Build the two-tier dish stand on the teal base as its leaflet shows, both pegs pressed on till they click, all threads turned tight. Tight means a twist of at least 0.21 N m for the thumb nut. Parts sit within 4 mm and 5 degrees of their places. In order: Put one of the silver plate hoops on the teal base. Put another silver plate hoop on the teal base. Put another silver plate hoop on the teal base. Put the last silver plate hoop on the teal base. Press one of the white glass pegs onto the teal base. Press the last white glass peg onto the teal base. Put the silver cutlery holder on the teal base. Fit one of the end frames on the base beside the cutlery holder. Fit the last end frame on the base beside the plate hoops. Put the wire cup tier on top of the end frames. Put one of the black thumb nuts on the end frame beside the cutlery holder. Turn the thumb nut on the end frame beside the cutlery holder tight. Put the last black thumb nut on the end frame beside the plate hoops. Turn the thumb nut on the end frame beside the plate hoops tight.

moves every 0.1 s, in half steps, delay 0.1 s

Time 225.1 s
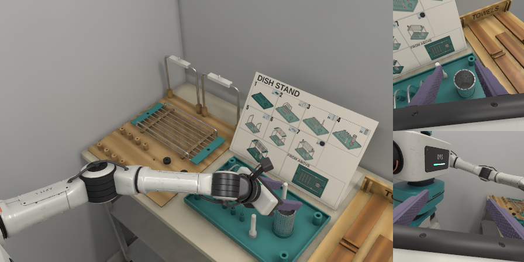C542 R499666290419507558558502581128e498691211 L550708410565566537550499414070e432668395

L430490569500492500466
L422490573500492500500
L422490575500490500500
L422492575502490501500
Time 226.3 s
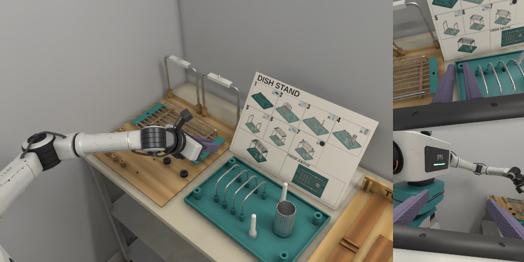C542 R499666290419507558558502581128e498691211 L499703457555564553570500428019e388668422

L422502575500490500500
L422504573500490500500
L426506568500492500500
L435506560500494500500
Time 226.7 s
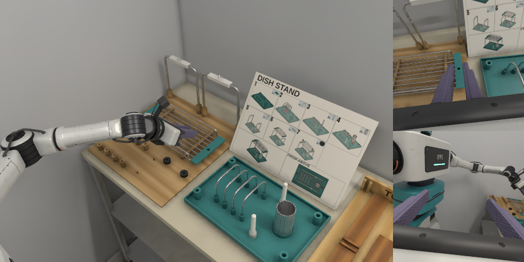C542 R499666290419507558558502581128e498691211 L482703474551564558575500434019e374667424

L453506545502494501500
L471504528
L487502513
L494500504
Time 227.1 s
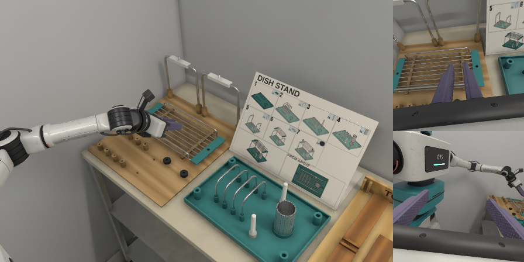C542 R499666290419507558558502581128e498691211 L471705484548564560578500437019e366666423

L500500500
hold
hold
hold
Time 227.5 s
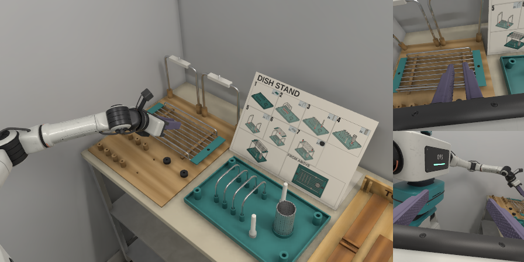C542 R499666290419507558558502581128e498691211 L470705484548564560578501437019e365666423

B503500500
B513500501
B526500502
B539500502
B550500503
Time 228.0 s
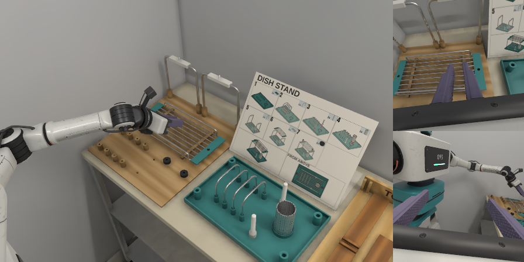C542 R503666293419507558558502582128e503691214 L474704488548564560578500437019e370666426

B557500503
B560500504
B559500504
B556500503
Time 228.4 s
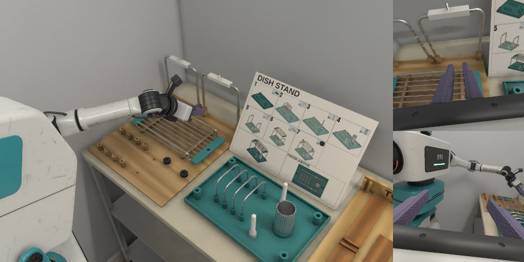C542 R524666308418507557557502582128e523691229 L492705502547564561579501438019e388666440

B549500502
B540501502
L498498499501500498500 B528501502
B515500501
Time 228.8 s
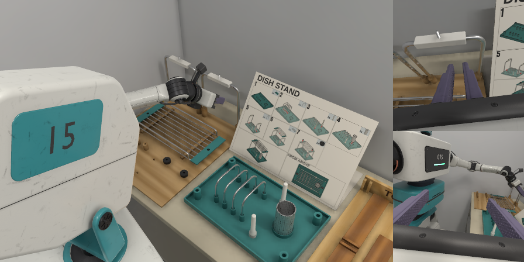C542 R542666322417507556556503583128e542691243 L509705516547564561579501439019e406666453

hold
hold
hold
hold
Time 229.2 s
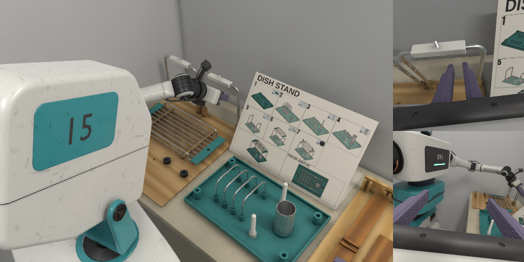C542 R545666324417507556556502583128e545691246 L512704518547563561579500439019e408666455

hold
hold
hold
L485498493
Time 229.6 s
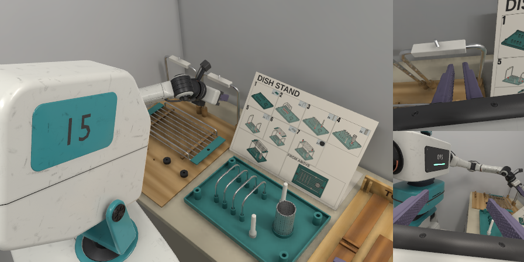C542 R545666324417507556556502583128e545691246 L512705518547563561579500439019e408666455

L468494487
L446488490500498500500
L432486500500494500500
L441488537500492500500
